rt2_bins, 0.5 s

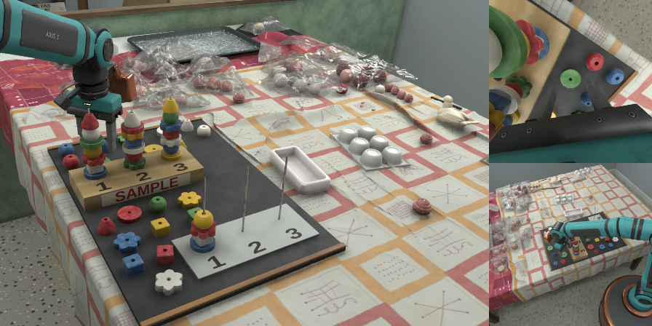R 382 542 70, 1 0 -100, -82 57 -1, 57. Camera 337 -487 636, 31 80 -52, 94 -33 7

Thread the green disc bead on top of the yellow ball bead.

0 128 128 125 128 128 128 122
